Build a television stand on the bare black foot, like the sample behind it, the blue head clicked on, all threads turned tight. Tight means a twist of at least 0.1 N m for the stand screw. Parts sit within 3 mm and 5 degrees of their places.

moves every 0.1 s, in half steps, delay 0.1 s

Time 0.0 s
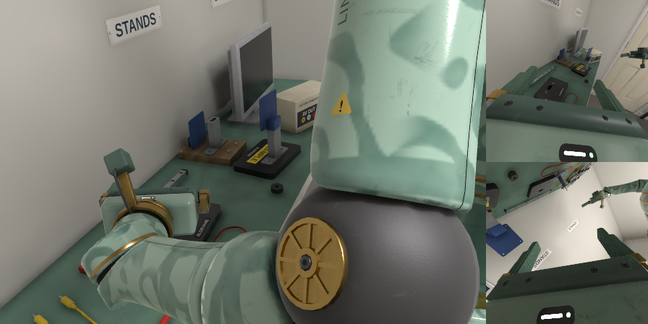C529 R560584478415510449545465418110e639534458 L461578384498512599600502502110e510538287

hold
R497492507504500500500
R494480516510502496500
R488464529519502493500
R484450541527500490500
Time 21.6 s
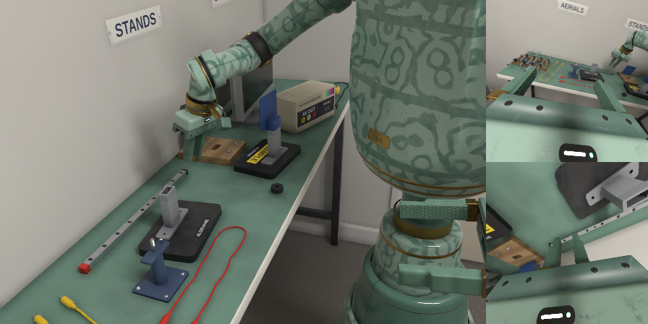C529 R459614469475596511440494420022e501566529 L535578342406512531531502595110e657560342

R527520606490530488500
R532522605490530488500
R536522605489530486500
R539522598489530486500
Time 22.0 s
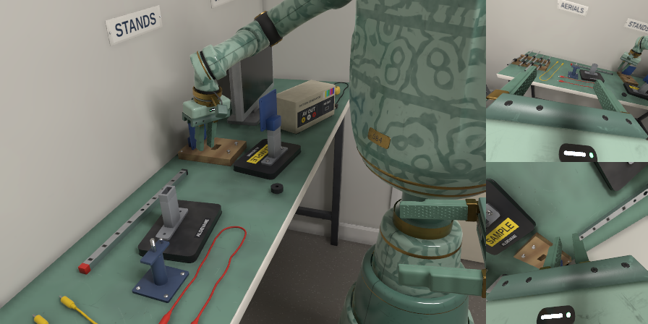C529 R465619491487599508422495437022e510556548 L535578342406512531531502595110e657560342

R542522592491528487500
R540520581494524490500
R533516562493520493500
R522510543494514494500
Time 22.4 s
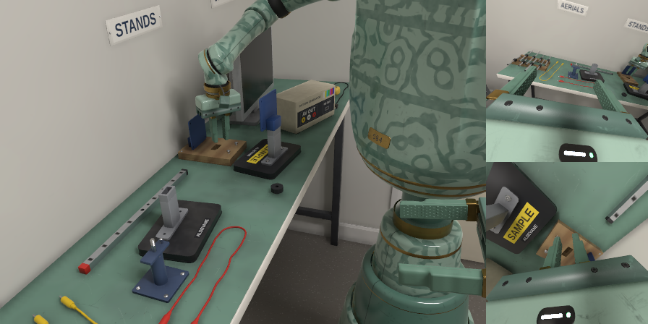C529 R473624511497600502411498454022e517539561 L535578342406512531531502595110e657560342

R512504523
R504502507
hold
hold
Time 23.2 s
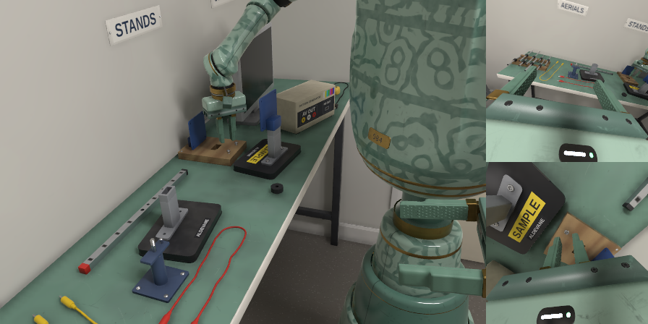C529 R476629517500600500408500460022e518536562 L535578342406512531531502595110e657560342

R500534500
R502526499
R500514500
R500504500
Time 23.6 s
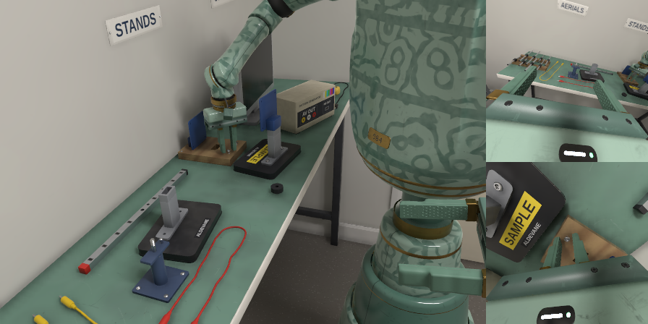C529 R476636517500600499408500460022e519542561 L535578342406512531531502595110e657560342

hold
R500498500500500500478
hold
R500500500
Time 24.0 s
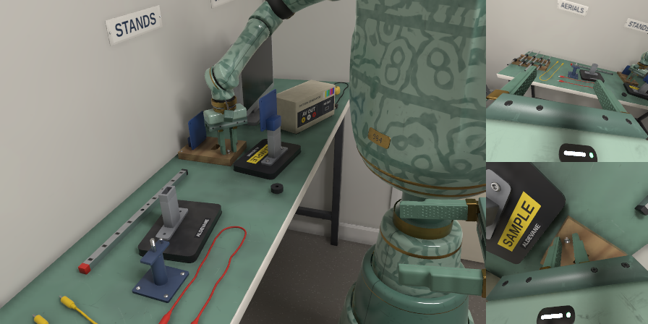C529 R476637517500600499408500460014e519543561 L535578342406512531531502595110e657560342

hold
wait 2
R500490500
R500478500
R500472500
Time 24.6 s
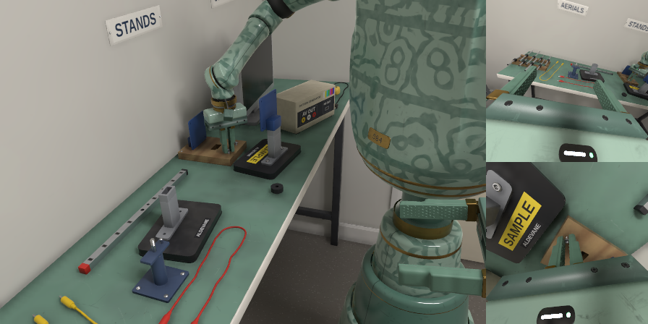C529 R476636517500600499408500460010e519542561 L535578342406512531531502595110e657560342

R502474499
R500476493
R495478482502502499500
R490480462502504499500
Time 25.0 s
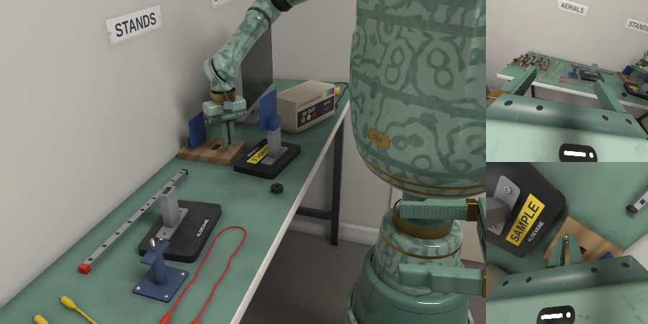C529 R476630516500600500408500460010e519538562 L535578342406512531531502595110e657560342

R486480438500504500500
R480480418500506500500
R477482405502510499500
R479486397502512499500
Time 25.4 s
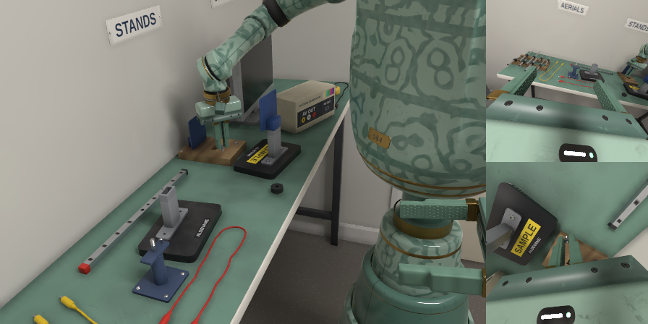C529 R473626502501600500407501464010e516547557 L535578342406512531531502595110e657560342

R480490394502512499500
R483492395500512500500
R484494394500516500500
R487496394500518500500
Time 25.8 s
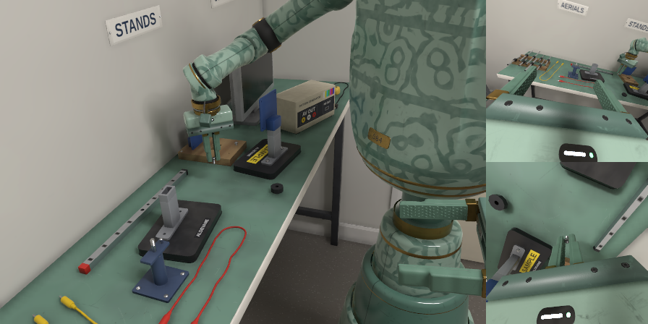C529 R469624479502600501404502473010e507561542 L535578342406512531531502595110e657560342

R489498393500518500500
R490500392499520503500
R491502394499522503500
R488502396498524501500e481522403
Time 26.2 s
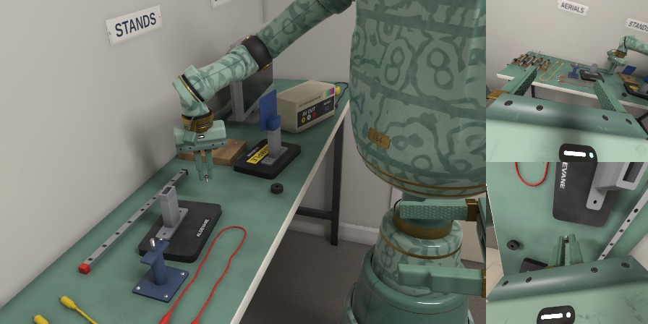C529 R466624456502600502401502487010e499568523 L535578342406512531531502595110e657560342

R483504395498526501500
R473506399499528503500
R464510407498528504500
R455512422498528504500
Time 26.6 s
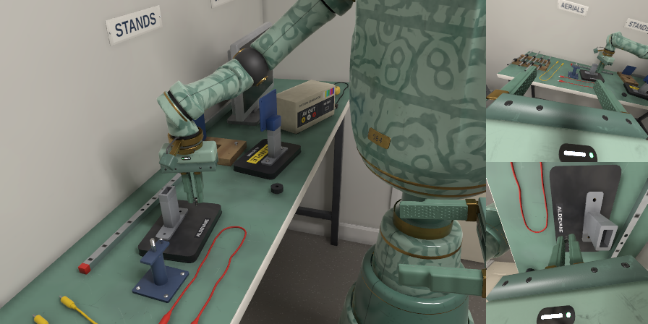C529 R462625434502600501400501507010e495571501 L535578342406512531531502595110e657560342

R450512437498526504500
R454512458498520501500
R462510477498514501500
R479506492
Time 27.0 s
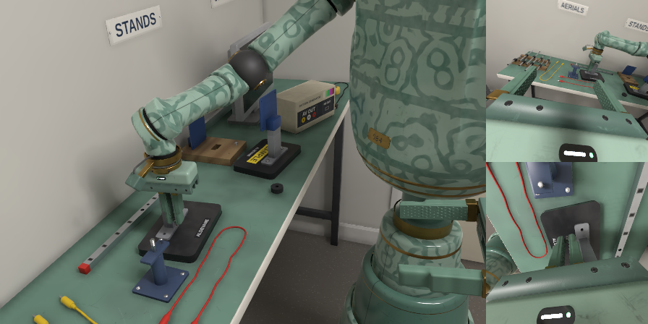C529 R454627422501600501402501522010e493568482 L535578342406512531531502595110e657560342

hold
hold
hold
R488504510
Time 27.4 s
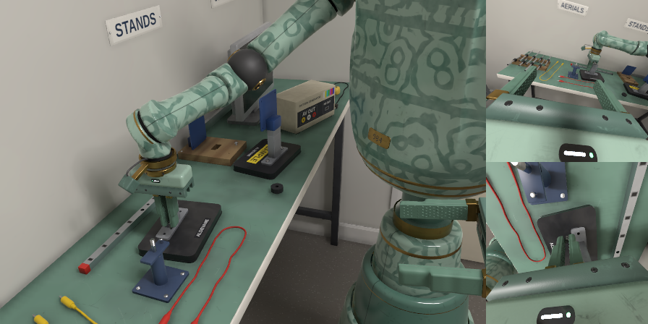C529 R451628421500600500403500525010e493567480 L535578342406512531531502595110e657560342

R477510520
R476514522499502498500
R481516519
R488518510
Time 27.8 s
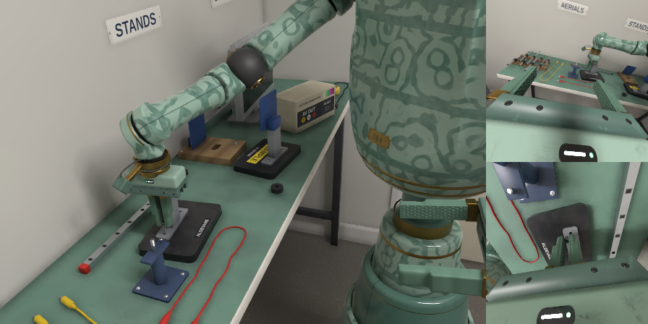C529 R447630424501600500403501525010e493566480 L535578342406512531531502595110e657560342

R495520503
R498518501
R499516503
R499514503
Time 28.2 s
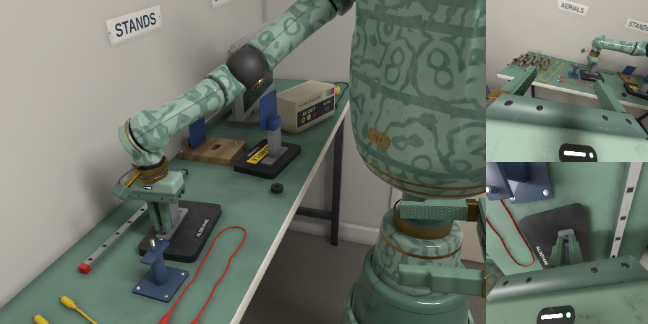C529 R445635426501600500403501526010e493566479 L535578342406512531531502595110e657560342

R500514500
hold
hold
R500500500
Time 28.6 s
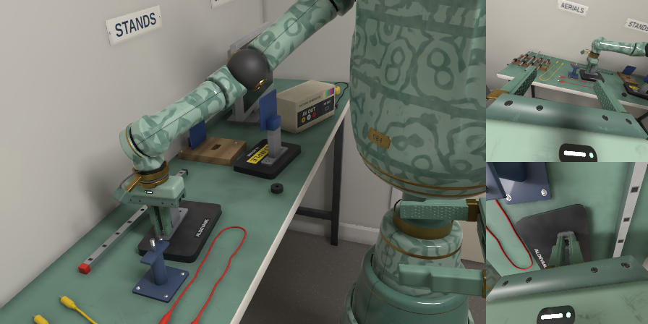C529 R445637426501600500403501526010e493566478 L535578342406512531531502595110e657560342

hold
R500500500500502500500
R500500500500514500500
R500502500500532500500
R500502500500548500500
R500502500500560500500
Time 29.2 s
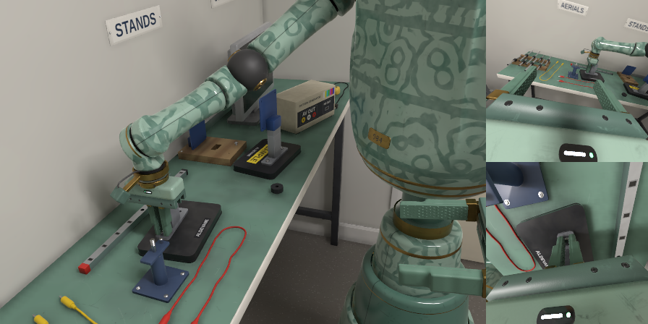C529 R445637426501600500407501536010e493566477 L535578342406512531531502595110e657560342

R500502500501566502500
R500502500501562502500
R500502500500540500500
R500502500500508500510
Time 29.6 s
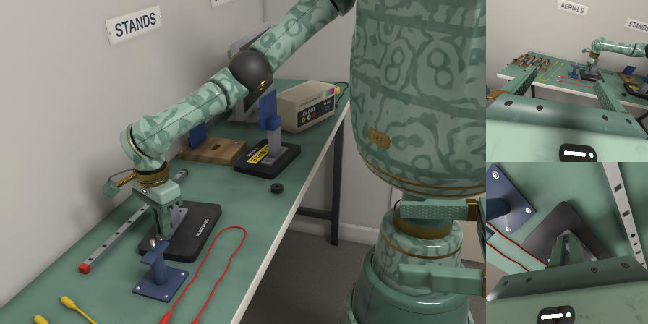C529 R445637426501600500431501573010e494567477 L535578342406512531531502595110e657560342

R500500500500456500504
R500500500500412500500
R500498500498392501500
R500500500497388499500
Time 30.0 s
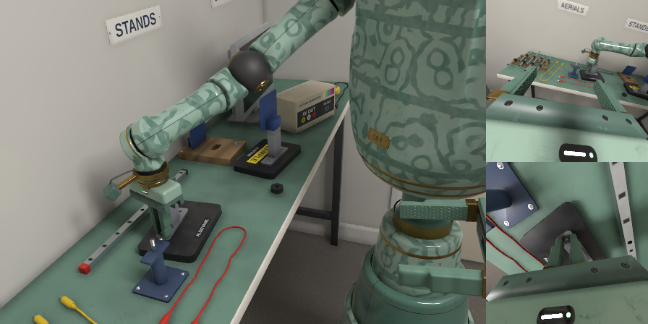C529 R445637426501600500415501553014e494567477 L535578342406512531531502595110e657560342

R502500499500386500500
R501498497500394500500
R501498497500434500500
R502500499500482500486
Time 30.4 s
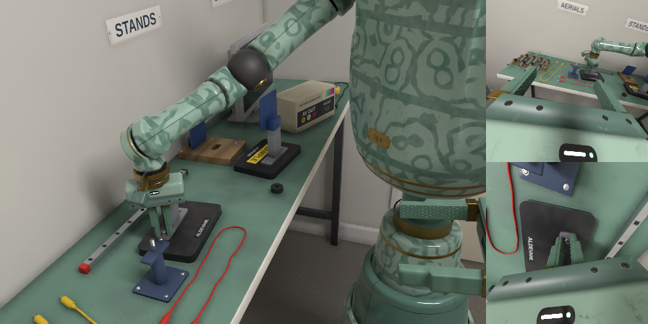C529 R446637425501600500401501483014e493566477 L535578342406512531531502595110e657560342

R501500502500542500500
R498500501500588500500
R498500501500610500500e499500498
R498500501500614500500
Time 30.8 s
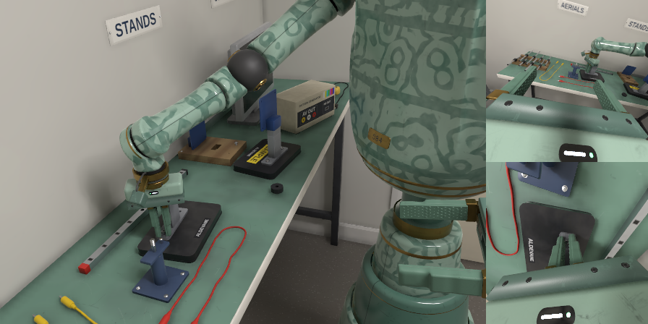C529 R445637425501600500400501495010e494566477 L535578342406512531531502595110e657560342

R499500503502612499500
R499500503502606499500
R499500503500566500500
R501500502500518500510
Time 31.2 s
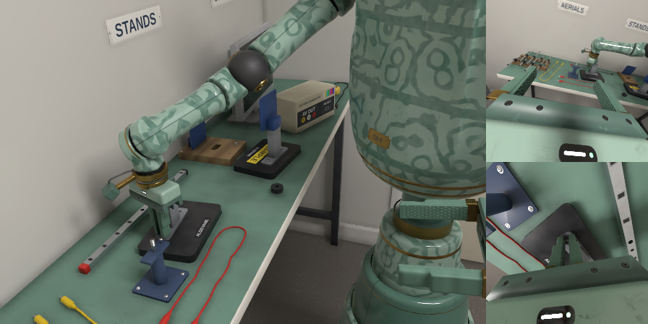C529 R445637425501600500428501569010e494567476 L535578342406512531531502595110e657560342

R501500502500458500505
R502498499500412500500
R502498499498392501500
R502498499498386501500
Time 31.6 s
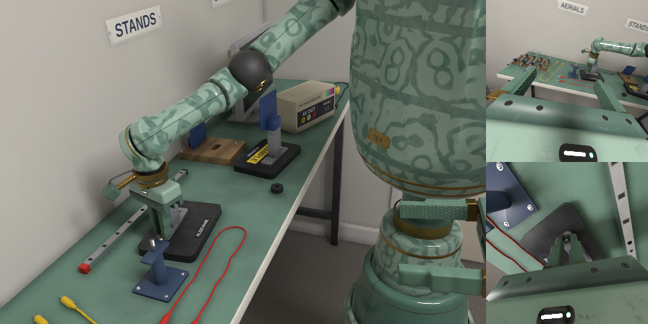C529 R445637425501600500415501553015e494567476 L535578342406512531531502595110e657560342

R503500501500386500500
R502500499500394500500
R502500499500434500500
R501498502500484500486
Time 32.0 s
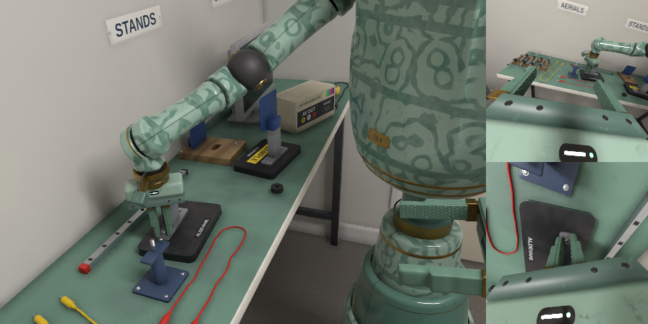C529 R445637425501600500401501483015e493566477 L535578342406512531531502595110e657560342

R500498500500542500500
R498500501500588500500
R498500501500610500500e499498498
R498500501502614499500
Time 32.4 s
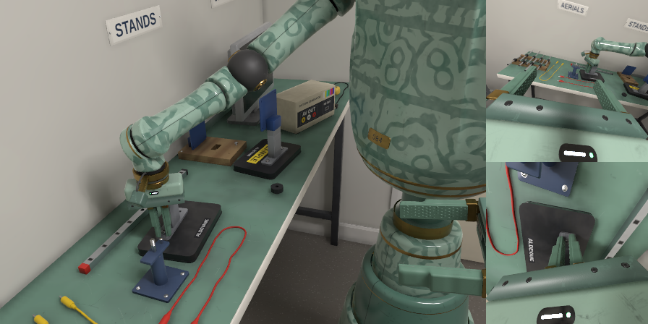C529 R445637425501600500401501485010e494566477 L535578342406512531531502595110e657560342

R498500501502614499500
R499498503500606500500
R499498503500566500500
R501498502500518500510
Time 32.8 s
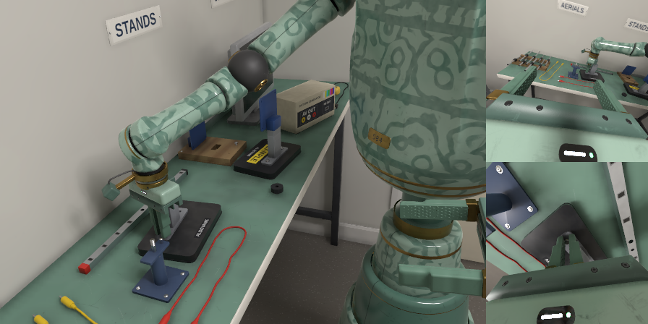C529 R445637425501600500428501570010e494567476 L535578342406512531531502595110e657560342

R500498500500458500504
R502500499500410500500
R502500499500390500500
R502498499498388501500
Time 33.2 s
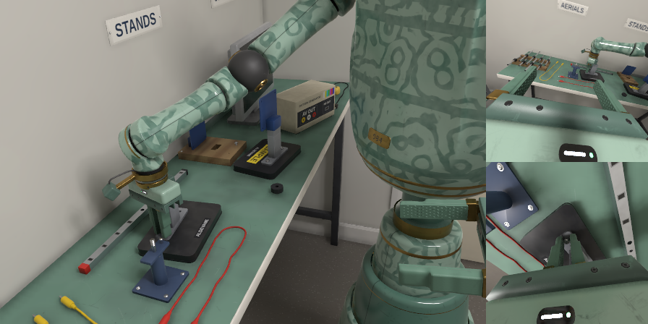C529 R445637425501600500415501553014e494566476 L535578342406512531531502595110e657560342

R503498501498388501500
R504500502500394500500
R503500501500432500500
R500500500500474500500
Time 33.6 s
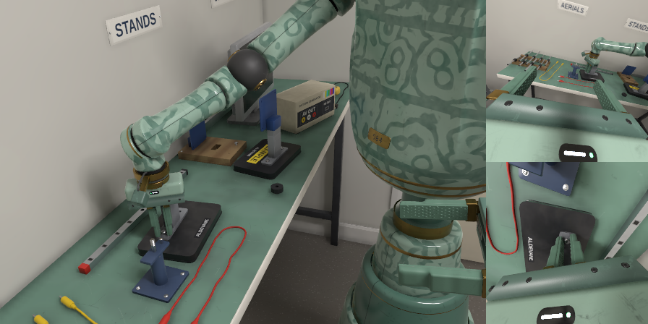C529 R446637425501600500403501475014e493566477 L535578342406512531531502595110e657560342

hold
hold
hold
hold
R500498500500546500486
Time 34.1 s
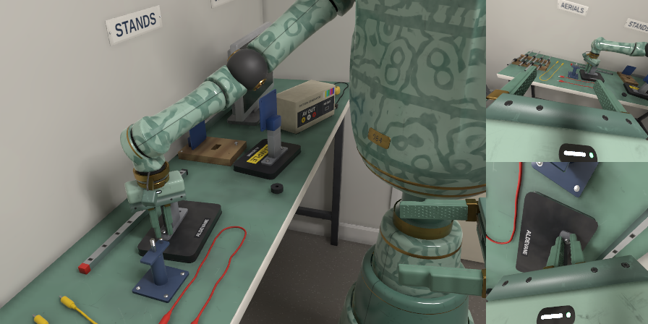C529 R446637425501600500407501464014e493566477 L535578342406512531531502595110e657560342

R499498498500594500500
R500500500500612500500e498500497
R500500500500614500500
R498500501500614500500
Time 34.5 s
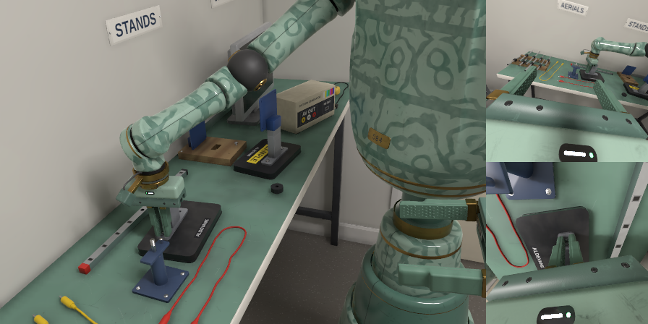C529 R445637425501600500404501527010e494566477 L535578342406512531531502595110e657560342

R498500501500606500500
R498498501500566500500
R500498500500518500510
R500498500500458500505
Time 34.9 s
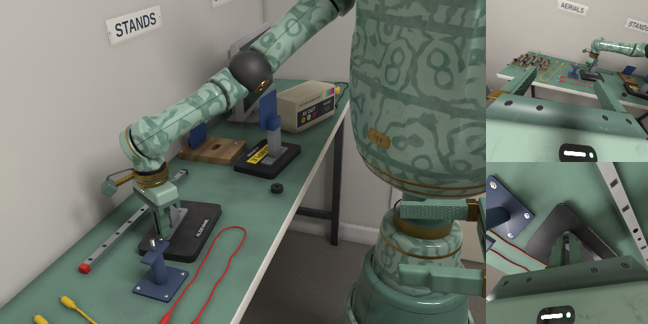C529 R445637425501600500436501577010e494567476 L535578342406512531531502595110e657560342

R500500500500412500500
R502500499500390500500
R502500499499386498500
R503498501499386498500
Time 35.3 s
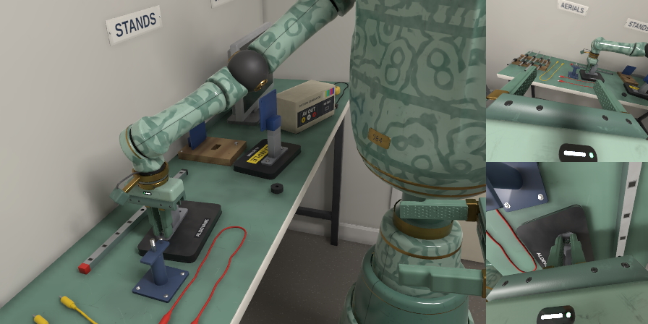C529 R445637425501600500406501534015e494566476 L535578342406512531531502595110e657560342

R503498501498394501500
R501500502498432501500
R501500502500484500486
R500498500500542500500
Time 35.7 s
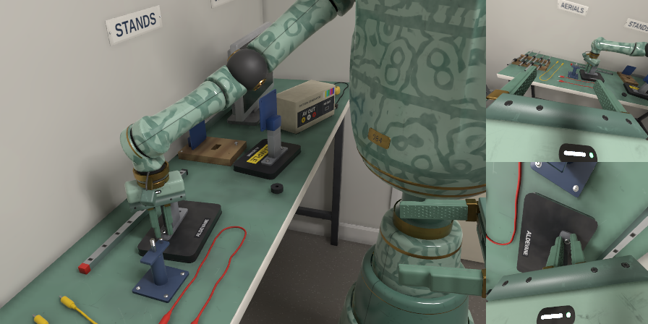C529 R445637425501600499406501465014e493566477 L535578342406512531531502595110e657560342

R499498498500588500500
R499498498500610500500e500498496
R499498498500614500500
R497498499502614499500
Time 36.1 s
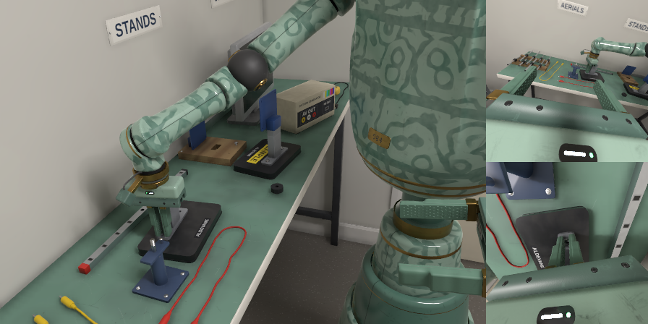C529 R445637425501600499401501517010e494566477 L535578342406512531531502595110e657560342

R498498501502604499500
R498498501500566500500
R499498498500518500510
R499498498498458501504
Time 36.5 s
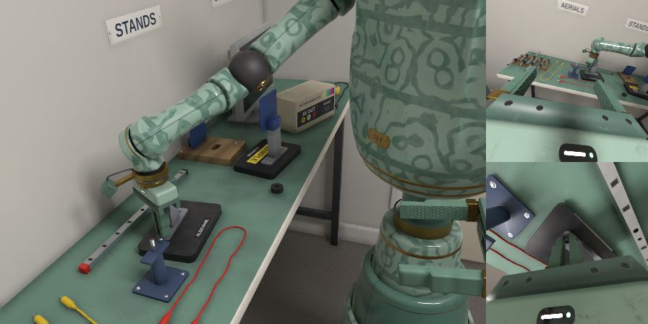C529 R445637425502600500435501576010e494567476 L535578342406512531531502595110e657560342

R499498498498412501500
R503500501500390500500
R503500501500386500500
R501500502498388501500
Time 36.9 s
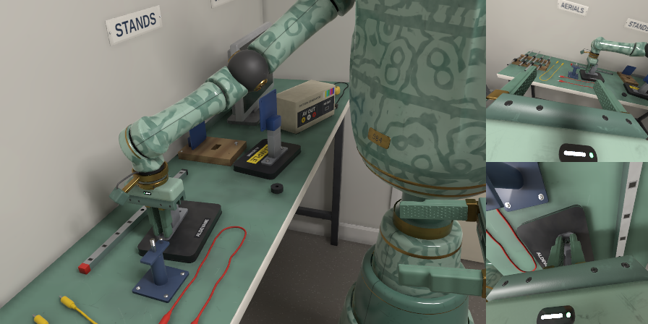C529 R445637425501600500403501524014e494566476 L535578342406512531531502595110e657560342

R501500502498394501500
R501500502500434500500
R502498499500482500486
R502498499500542500500
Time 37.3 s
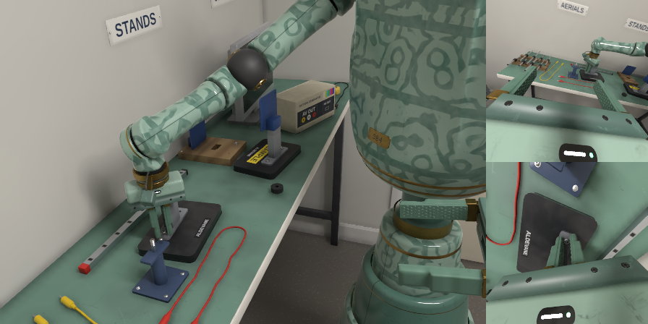C529 R445637425501600500406501465012e493566477 L535578342406512531531502595110e657560342

R500498500500588500500e497500499
R500498500500610500500
R500498500500614500500
R498498501502614499500
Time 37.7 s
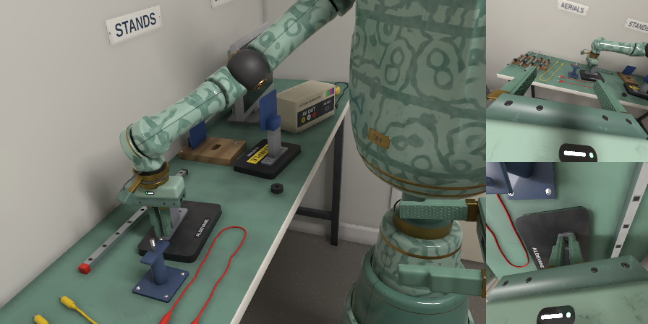C529 R445637425501600499404501527010e493566477 L535578342406512531531502595110e657560342

R498498501502606499500
R498498501500568500500
R500498500500516500510
R500498500500458500504
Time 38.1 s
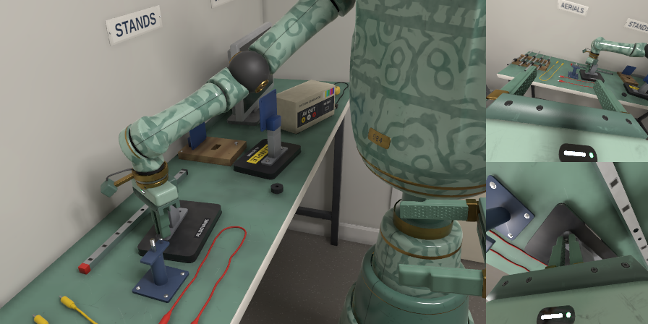C529 R445637425501600500436501577012e494567476 L535578342406512531531502595110e657560342

R502500499498412501500
R502500499498390501500
R503500501500388500500
R501498502500388500500
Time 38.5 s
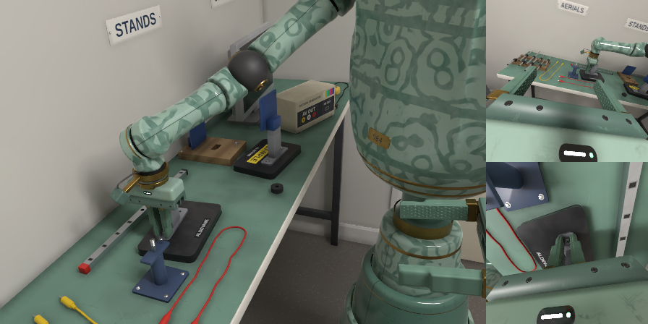C529 R445637425501600500403501524014e494567477 L535578342406512531531502595110e657560342

R501500502500394500500
R503500501500432500500
R503500501500474500500
hold
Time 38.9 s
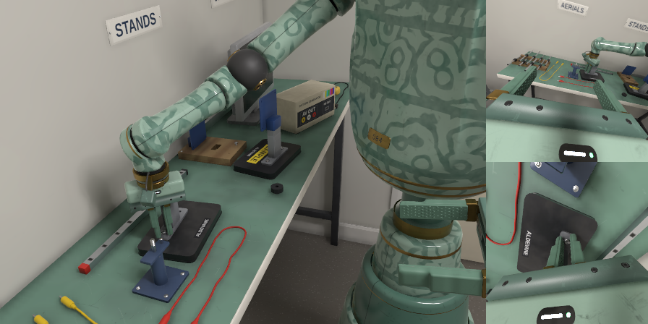C529 R446637425501600500406501465014e493566477 L535578342406512531531502595110e657560342

hold
R499498498500548500486e496496500
R497498499500594500500
R498498501500612500500
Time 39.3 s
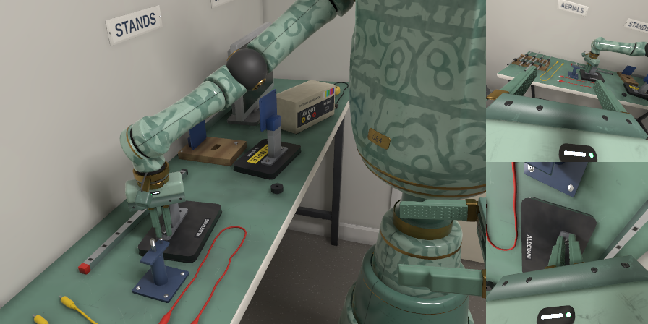C529 R446637425501600500401501485010e493566477 L535578342406512531531502595110e657560342

R498498501500614500500
R498498501500614500500
R498498501500606500500
R498498501500568500500
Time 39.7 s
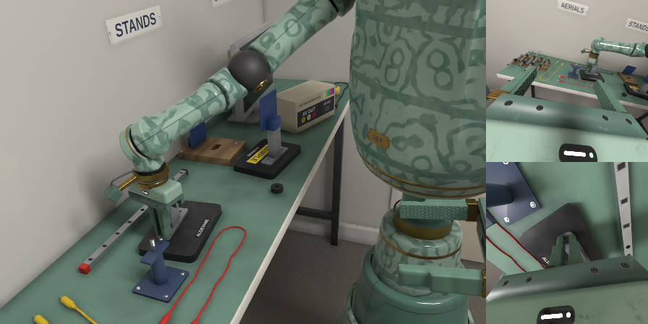C529 R445637425501600499422501563010e494567477 L535578342406512531531502595110e657560342

R498498501500518500510
R500498500500458500504
R502500499500412500500
R503500501500390500500
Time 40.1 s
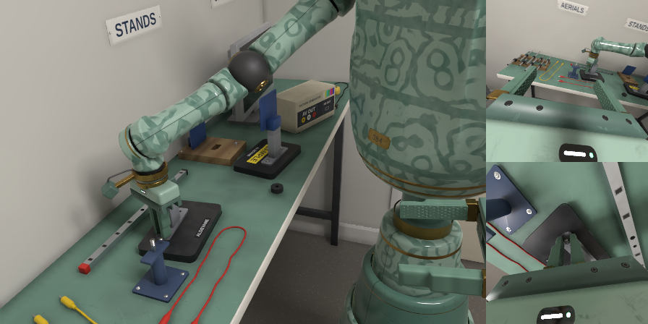C529 R445637425501600500421501561014e494567476 L535578342406512531531502595110e657560342

R503498501500386500500
R503498501500386500500
R502500499498394501500
R500500500497432499500
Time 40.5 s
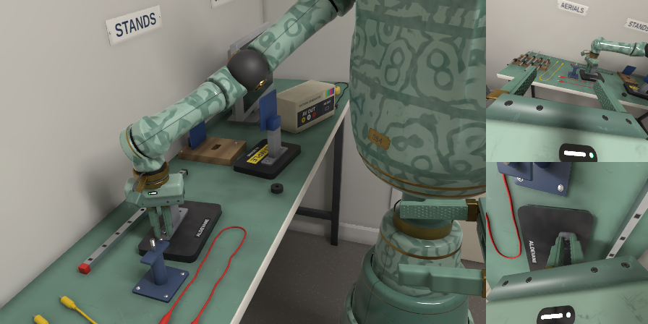C529 R446637425501600500401501483014e493566477 L535578342406512531531502595110e657560342

R501500502500482500486
R500498500500542500500e497494499
R499498498500588500500
R499498498500610500500
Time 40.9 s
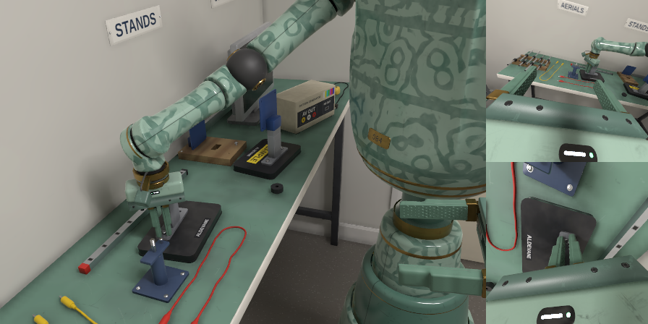C529 R445637425501600499401501485010e493566478 L535578342406512531531502595110e657560342

R498498501502614499500
R498498501502614499500
R498498501500606500500
R498498501500568500500
